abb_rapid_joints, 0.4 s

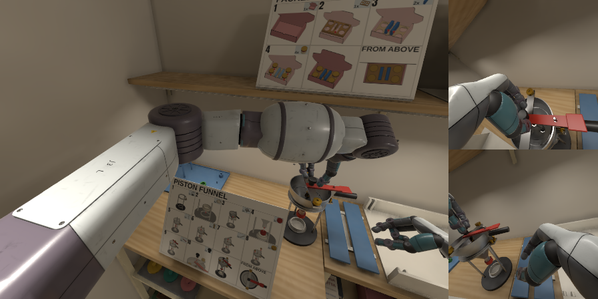R joints 57 100 -80 119 17 1 125, 518 -446 175, 27 71 -65, 93 -36 0, 10, tips 21 37 153, 23 80 154, 8 54 93. L joints 102 -3 -91 87 57 -103 112, 647 -260 286, 1 -1 -100, -90 -43 0, 29, tips 22 -33 153, 30 -83 155, 6 -83 155. Torso joints 553. Base. Camera 139 8 696, 85 9 -52, 10 -99 0
T_ROB_R: MoveAbsJ [57.5,99.6,-80.2,119.2,16.8,0.9,124.8], vmax, fine, tool0;
T_ROB_R: g_MoveTo 9.9;
T_ROB_R: Set_thumb [21.0,36.7,153.2];
T_ROB_R: Set_index [23.2,79.7,154.5];
T_ROB_R: Set_middle [8.1,54.4,92.8];
T_ROB_L: MoveAbsJ [101.8,-2.7,-91.3,87.0,57.0,-103.5,111.5], vmax, fine, tool0;
T_ROB_L: g_MoveTo 29.2;
T_ROB_L: Set_thumb [21.7,-33.2,153.3];
T_ROB_L: Set_index [29.6,-82.9,155.0];
T_ROB_L: Set_middle [5.6,-82.7,154.6];
Set_torso [553.3];
Set_base [0.0,0.0,0.0];

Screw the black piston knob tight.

T_ROB_R: MoveAbsJ [57.5,99.6,-80.3,119.1,16.8,1.0,124.8], vmax, fine, tool0;
T_ROB_R: g_MoveTo 10.1;
T_ROB_R: Set_thumb [21.0,36.4,153.2];
T_ROB_R: Set_index [23.0,79.5,154.4];
T_ROB_R: Set_middle [8.0,54.5,93.0];
T_ROB_L: MoveAbsJ [101.8,-3.2,-91.5,86.4,57.1,-104.2,111.7], vmax, fine, tool0;
T_ROB_L: g_MoveTo 25.2;
T_ROB_L: Set_thumb [21.7,-36.2,153.3];
T_ROB_L: Set_index [29.6,-78.9,155.0];
T_ROB_L: Set_middle [5.6,-79.7,154.6];
Set_base [0.0,-0.1,0.0];
